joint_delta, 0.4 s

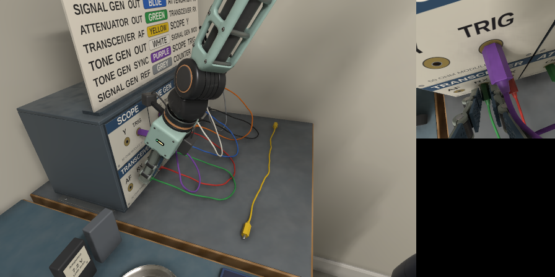R joints -22 47 -4 102 38 1 -34, 640 202 69, 50 14 -86, 28 -96 1, 18. Torso joints 445. Camera 235 477 440, 54 -67 -51, -79 -62 -3

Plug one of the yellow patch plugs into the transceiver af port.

R503484505519498495499512
